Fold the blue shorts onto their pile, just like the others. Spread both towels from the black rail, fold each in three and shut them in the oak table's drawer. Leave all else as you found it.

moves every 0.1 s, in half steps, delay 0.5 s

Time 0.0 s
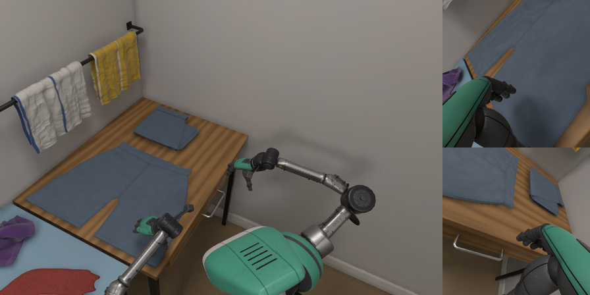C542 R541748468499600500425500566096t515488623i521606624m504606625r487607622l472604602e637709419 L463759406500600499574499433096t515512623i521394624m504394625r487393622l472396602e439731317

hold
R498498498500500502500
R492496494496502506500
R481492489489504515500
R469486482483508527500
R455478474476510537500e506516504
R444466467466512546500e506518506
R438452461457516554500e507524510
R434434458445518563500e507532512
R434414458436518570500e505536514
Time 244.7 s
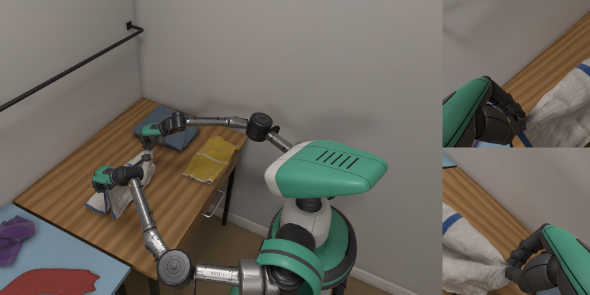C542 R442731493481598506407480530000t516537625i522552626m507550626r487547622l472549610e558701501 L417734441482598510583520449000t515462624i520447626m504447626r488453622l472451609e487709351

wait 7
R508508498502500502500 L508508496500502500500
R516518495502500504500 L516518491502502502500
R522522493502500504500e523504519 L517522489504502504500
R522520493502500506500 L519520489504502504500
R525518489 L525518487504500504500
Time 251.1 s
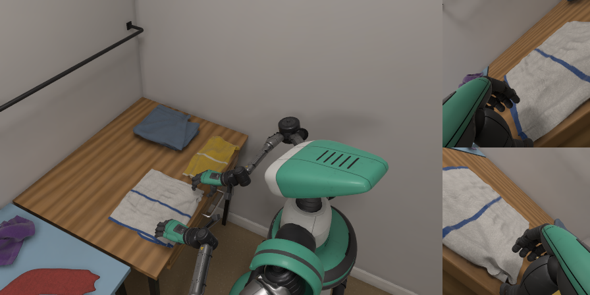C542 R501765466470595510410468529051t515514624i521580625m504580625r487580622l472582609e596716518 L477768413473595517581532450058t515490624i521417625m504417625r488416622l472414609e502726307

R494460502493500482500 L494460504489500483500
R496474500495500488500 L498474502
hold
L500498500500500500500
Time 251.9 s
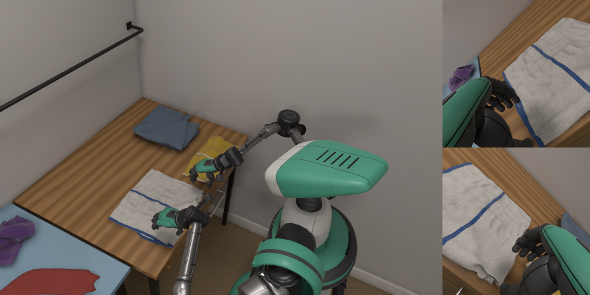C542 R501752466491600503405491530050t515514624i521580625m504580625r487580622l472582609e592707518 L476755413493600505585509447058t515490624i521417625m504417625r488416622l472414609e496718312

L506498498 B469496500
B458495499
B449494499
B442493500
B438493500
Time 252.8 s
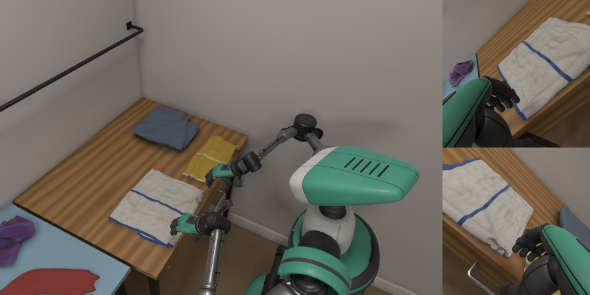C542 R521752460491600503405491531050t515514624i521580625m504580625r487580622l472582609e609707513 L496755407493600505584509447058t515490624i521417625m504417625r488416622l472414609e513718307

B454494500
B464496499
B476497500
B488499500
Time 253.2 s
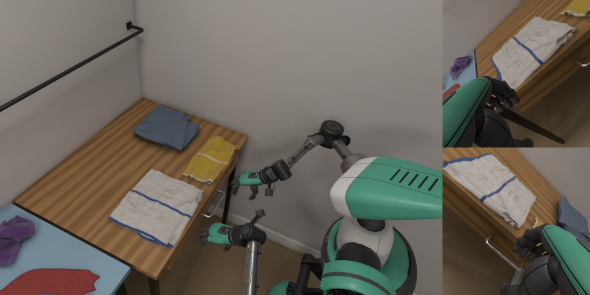C542 R547752451491600503405491531050t515514624i521580625m504580625r487580622l472582609e635707504 L523755399493600505584509447058t515490624i521417625m504417625r488416622l472414609e539718299

hold
hold
hold
hold
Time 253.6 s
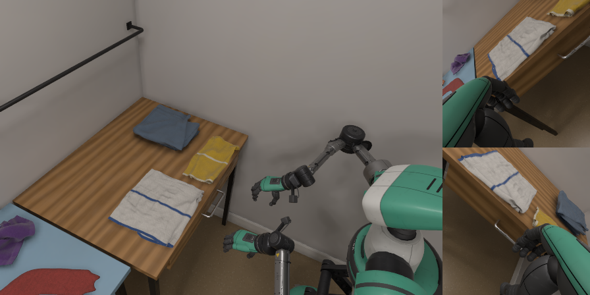C542 R566752446491600503405490531050t515514624i521580625m504580625r487580622l472582609e655707498 L541754393492600505584509447058t515490624i521417625m504417625r488416622l472414609e559718293

hold
hold
hold
hold
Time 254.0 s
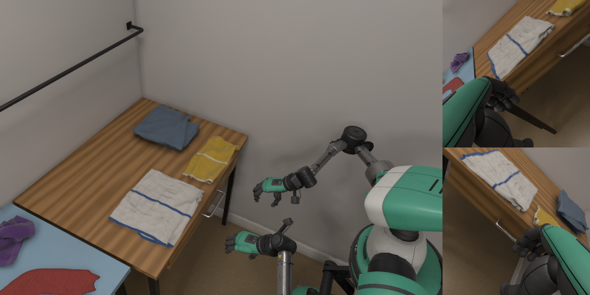C542 R566752446491600503405491531050t515514624i521580625m504580625r487580622l472582609e657707497 L541755393493600505584509447058t515490624i521417625m504417625r488416622l472414609e561718292

hold
R481518511505502510500t500501500i500499500m500499500r500499500l500498500
R461536524509504522500t500505500i500495500m500495500r500495500l500494500
R453546529511506525500
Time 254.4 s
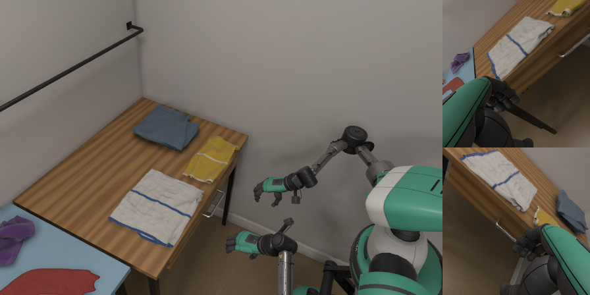C542 R567752445491600503405491531050t515514624i521580625m504580625r487580622l472582609e658707497 L542755393493600505584509447058t515490624i521417625m504417625r488416622l472414609e561718292

R451546529511506525500t500504500i500495500m500495500r500495500l500495500
R451546529509506526500t500504500i500496500m500496500r500496500
R451544529509506526500i500499500m500499500
R453546529511506525500t500514497i500494499m500497499
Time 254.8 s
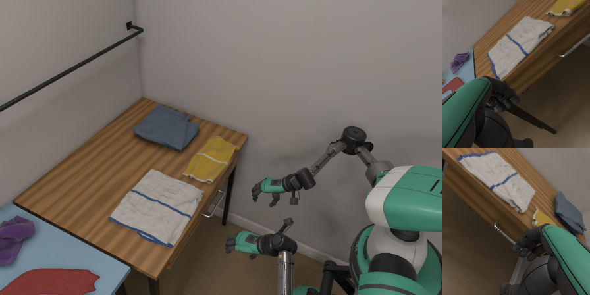C542 R563754447487599505406486531049t515515624i521579625m504579625r487579622l472580609e657708497 L542755392493600505584509447058t515490624i521417625m504417625r488416622l472414609e561718292

R451546529512506527500t500501500i500500501m500500501e477532487
R451548527511504525500t500509498i500495499m500497499
R453548525511504523500t499494501i500501500m500500501
R453548525509504522500i500501500
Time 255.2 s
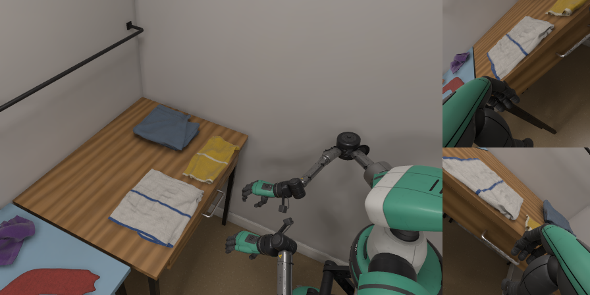C542 R552764453469594512412467534037t516521624i521573625m504573625r487573622l472574609e655714496 L542755393493600505584509447058t515490624i521417625m504417625r488416622l472414609e561718292

R453548527509502522500
R453548527511502521500
R455546524509502520500e466534472
R465534518507502514500
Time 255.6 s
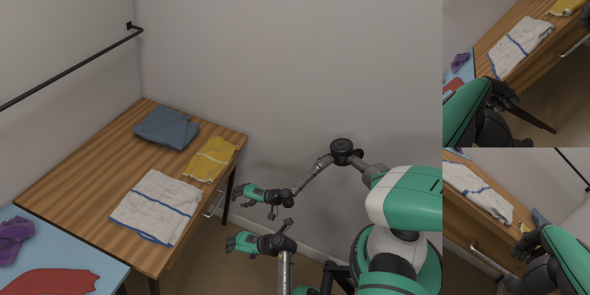C542 R541773459454586520421450534026t515529623i521569625m504571625r487572622l472574609e650721493 L542755393493600505584509447058t515490624i521417625m504417625r488416622l472414609e561718292

R479522511
R484518507
R486516507
R492510504
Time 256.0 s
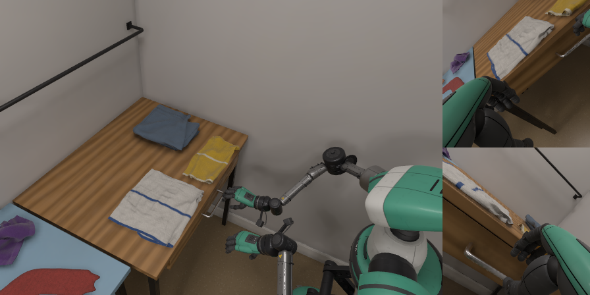C542 R530784465442577527430436532034t514522624i521571625m504572626r487572622l472574609e645730488 L542755393493600505584509447058t515490624i521417625m504417625r488416622l472414609e561718292

hold
hold
hold
R494516504
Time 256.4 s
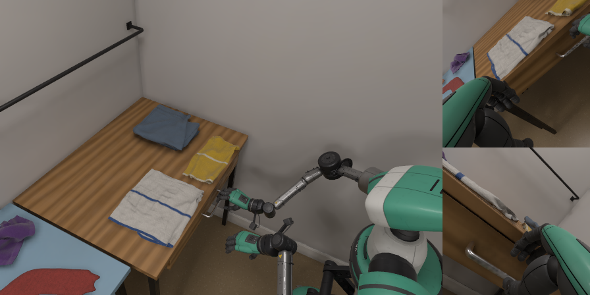C542 R525789467439574529433433531034t514522624i521571625m504572626r487572622l472574609e640734484 L542755393493600505584509447058t515490624i521417625m504417625r488416622l472414609e561718292

R486532507
R484530507
R486518505
R488512505
R490512507
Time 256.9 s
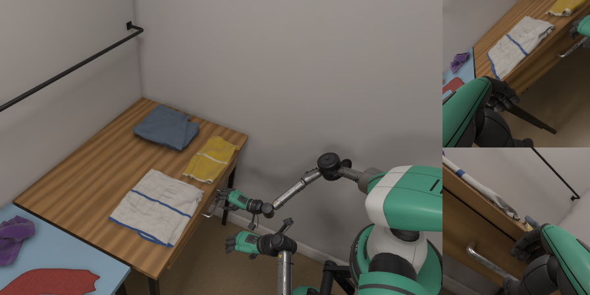C542 R524790467439574529433433531034t514522624i521571625m504572626r487572622l472574609e640735484 L542755393493600505584509447058t515490624i521417625m504417625r488416622l472414609e561718292

R490512505
R490512505
hold
hold
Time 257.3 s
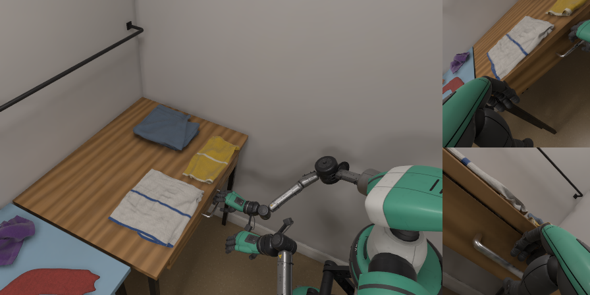C542 R521796469440574529433433531034t514522624i521571625m504572626r487572622l472574609e637738481 L542755393493600505584509447058t515490624i521417625m504417625r488416622l472414609e561718292

hold
hold
Rt501502500i500498500m500496499r500497500l500497500
Rt501504500i500496500m500494499r500494500l500495500
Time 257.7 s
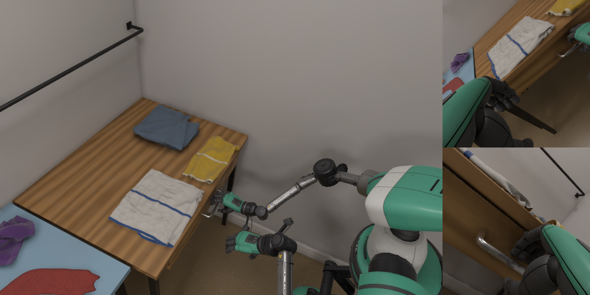C542 R519798470440574529433433532034t514522624i521571625m504572626r487572622l472574609e635739479 L542755393493600505584509447058t515490624i521417625m504417625r488416622l472414609e561718292

Rl500495500
Rt500504500i500496500m500495500r500494500l500495500
Ri500496500m500496500r500494500l500495500
Rt500503500i500496500m500496500r500494500l500495500
Rt500503500i500496500m500496500r500494500l500495500
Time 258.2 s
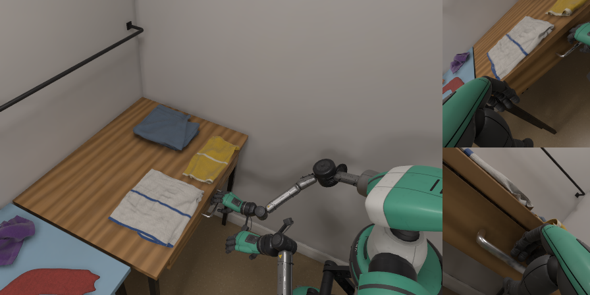C542 R519799470440574529433433532032t515523624i521570625m504569625r487570622l472572609e635739478 L542755393493600505584509447058t515490624i521417625m504417625r488416622l472414609e561718292

Rt500504500i500496500m500496500r500494500l500495500
Rt500504500i500496500m500496500r500494500l500495500
Rt500504500i500496500m500496500r501499499l500495500
Rt500504500i500496500m500496500r501500499l501495500
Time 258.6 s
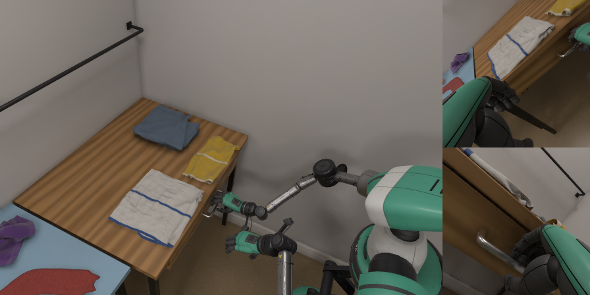C542 R519799470440574529433433532021t515528624i521565625m504563625r487562622l472566609e635739478 L542755393493600505584509447058t515490624i521417625m504417625r488416622l472414609e561718292

Rt500504500i500495500m500495500l501495500
Rt500504500i500495500m500495500l501500500
Rt499504500i500495500m500495500
Rt499504500i500499500m500501500
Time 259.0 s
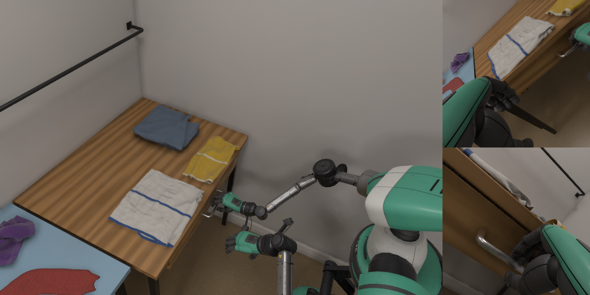C542 R519799470440574529433433532012t515532624i521560625m504558625r487557623l472559609e635739478 L542755393493600505584509447058t515490624i521417625m504417625r488416622l472414609e561718292

Rm500501499
Rt502511496i499491497m500495498r500498499l500499500
Rt503523490i499484494m501490496r500496498
Rt505531483i498479490m501488494r500494498l500497499
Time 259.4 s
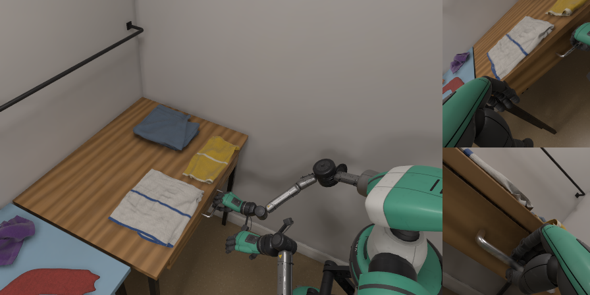C542 R519798470440574529433433531002t516537624i521555626m504553626r488558622l472557609e635739478 L542755393493600505584509447058t515490624i521417625m504417625r488416622l472414609e561718292

Rt504530484m501491495
Ri497481491m501492496l500496499
Rr501496498
hold
hold
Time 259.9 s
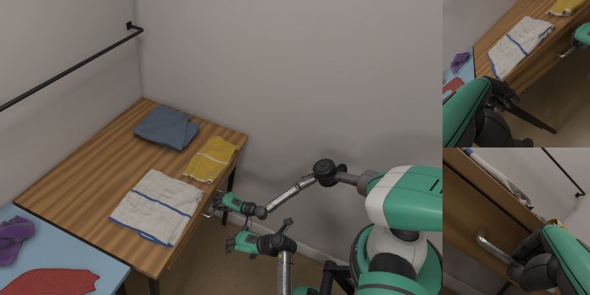C542 R519799470440574529433433532000t515541624i521553626m504551625r488557621l473557609e635739478 L542755393493600505584509447058t515490624i521417625m504417625r488416622l472414609e561718292

hold
hold
hold
hold
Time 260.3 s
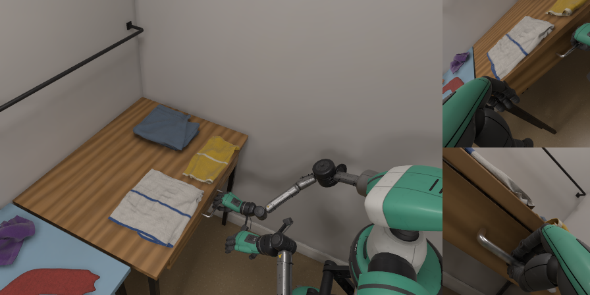C542 R518799470440574529432433531000t516542623i521552625m505549625r488555621l472557609e635739478 L542755393493600505584509447058t515490624i521417625m504417625r488416622l472414609e561718292

Rl502496499
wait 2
R504494496
R510494493
R514496491
R515496489e504494508
R519494487
R519494487
R517494489
hold
Rt504527486i498480490m500493496
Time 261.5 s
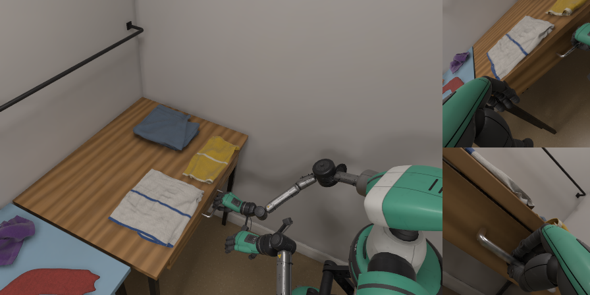C542 R519799470440574529432433531000t516542623i521553625m505549625r488556621l473558609e635739479 L541755393493600505584508447058t515490624i521417625m504417625r488416622l472414609e561718292

hold
hold
R515494489t504529484i499481491m500492495r500496499l500498499
R529494482
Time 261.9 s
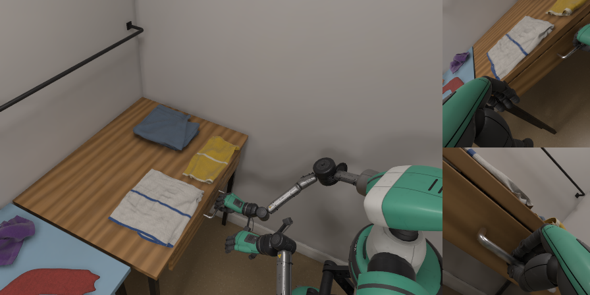C542 R521799469440574529432433531000t516542623i521553625m505549625r488556621l473558609e636739480 L541755393493600505584509447058t515490624i521417625m504417625r488416622l472414609e561718292

R541494478
R545494478
R545494478
R545494478
R545494476
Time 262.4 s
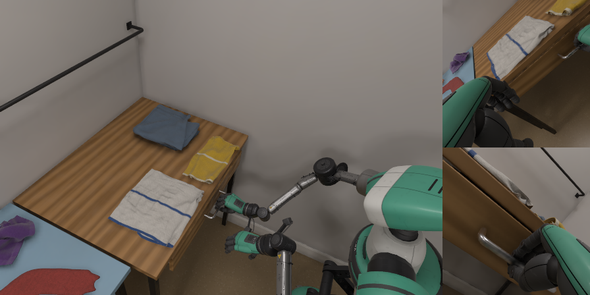C542 R522799469440575529432433531000t515543623i520553625m504550625r487556622l472558609e636739480 L541755393493600505584508447058t515490624i521417625m504417625r488416622l472414609e561718292

R545494476
R545494476
R545494476
R545494476
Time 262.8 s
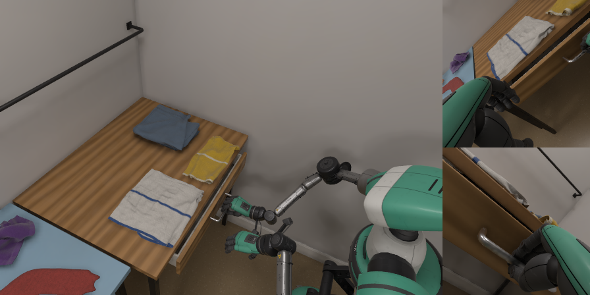C542 R530799465440574529432433531000t515543622i520553625m504550625r487556622l472559609e641739482 L541755393493600505584509447058t515490624i521417625m504417625r488416622l472414609e561718292

R545494476
R545494476498500500500
R545494476
R545494476
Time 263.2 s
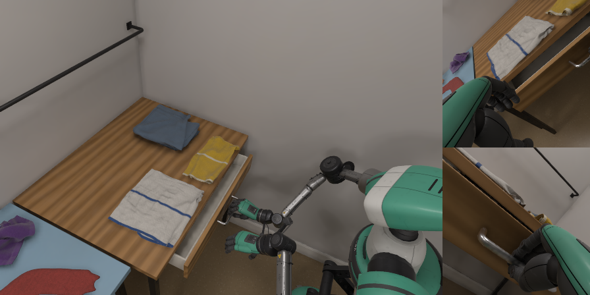C542 R537799462440574529433433531000t515543622i520553625m504550625r487556622l472559609e645740484 L541755393493600505584509447058t515490624i521417625m504417625r488416622l472414609e561718292

R545494476
R545494476
R545494476
R537494478
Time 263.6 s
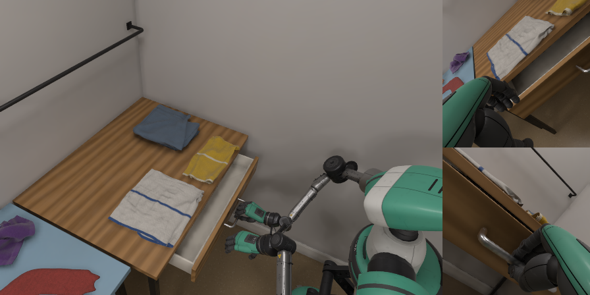C542 R545799458440575529432433531000t515543622i520553625m504550625r487556622l472559609e650740486 L541755393493600505584509447058t515490624i521417625m504417625r488416622l472414609e561718292

hold
hold
Rt505528485r501495498l501498500
hold
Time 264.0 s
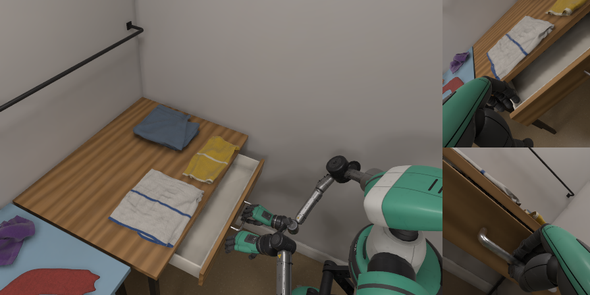C542 R552799455440575529432433531000t515543622i520553625m504550625r487556622l472559609e654741487 L541755393493600505584509447058t515490624i521417625m504417625r488416622l472414609e561718292

R512494491
R515494489
R519494487
R519492487
R519492487
R519494487
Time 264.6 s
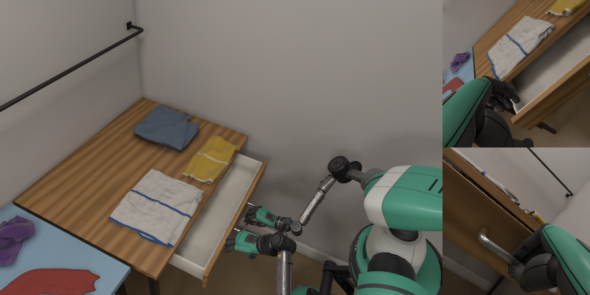C542 R555800453440575529432433532000t515543622i520553625m504550625r487556622l472559610e656741487 L541755393493600505584509447058t515490624i521417625m504417625r488416622l472414609e561718292

R519494485
R519492485
R521492485
R519492487
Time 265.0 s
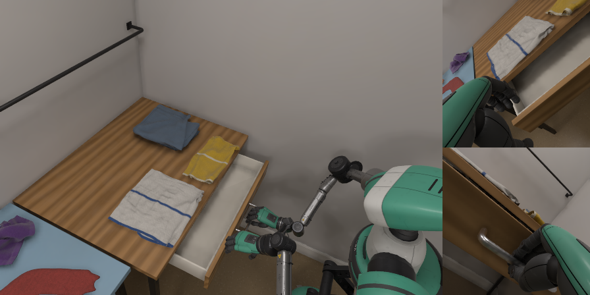C542 R557800452440575529432433532000t515543622i520553625m504550625r487556622l472559610e657742487 L541755393493600505584509447058t515490624i521417625m504417625r488416622l472414609e561718292

R519492487
R519492487
R519492485
R519492485
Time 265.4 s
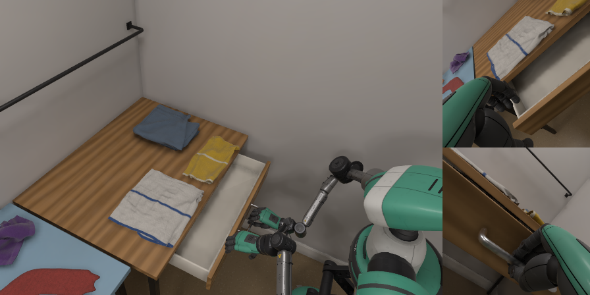C542 R559800451440575529432433532000t515543622i520553625m504550625r487556622l472559610e658742487 L541755393493600505584509447058t515490624i521417625m504417625r488416622l472414609e561718292

R519492485
R519492485
R519492485
R519492485
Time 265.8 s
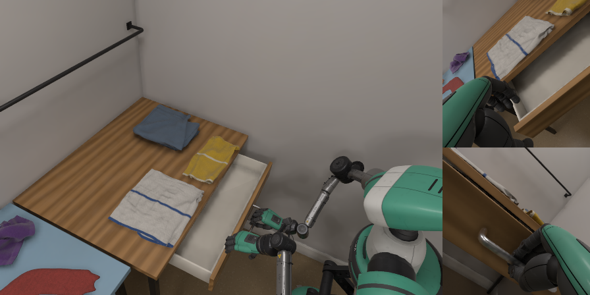C542 R561800450440575529432433532000t515543622i520553625m504550625r487556622l472559610e659742487 L541755393493600505584509447058t515490624i521417625m504417625r488416622l472414609e561718292

R519492485
R519492485
R521492485
R519492485
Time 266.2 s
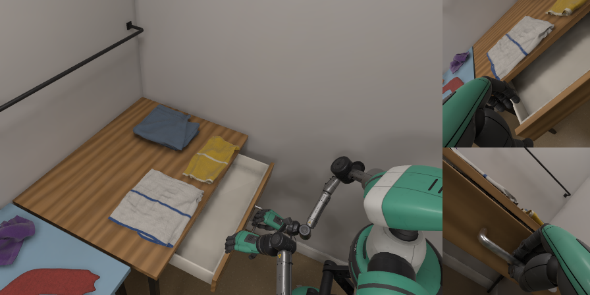C542 R564800449440575529432433532000t515543622i520553625m504550625r487556622l472559610e660742487 L541755393493600505584509447058t515490624i521417625m504417625r488416622l472414609e561718292

R519492485
R519492485
R519492485
R519492485
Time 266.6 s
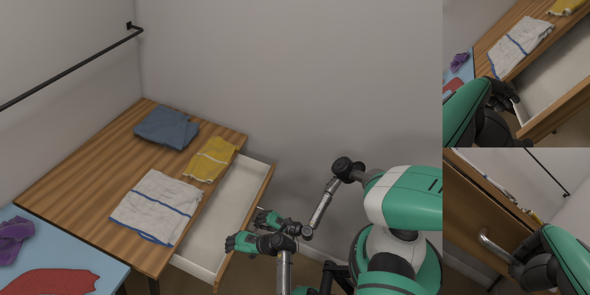C542 R566800448440575529432433532000t515543622i520553625m504550625r487556622l472559610e661743487 L541755393493600505584509447058t515490624i521417625m504417625r488416622l472414609e561718292

R521492485
R521492485
R519492485
R519492485
